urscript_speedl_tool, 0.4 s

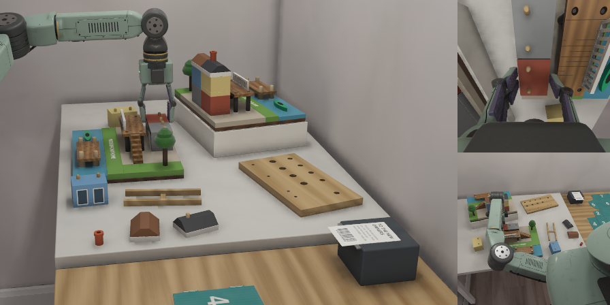R -183 561 1749, 0 100 0, -98 0 -21, 59. Base. Camera 645, 1 36 93, 100 -2 0

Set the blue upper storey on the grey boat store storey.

speedl(in_tool([0.026, 0.014, -0.077, 0.00, 0.00, 0.11]), a=5)
rq_move(101)
set_base([0.000, 0.000, 0.000])
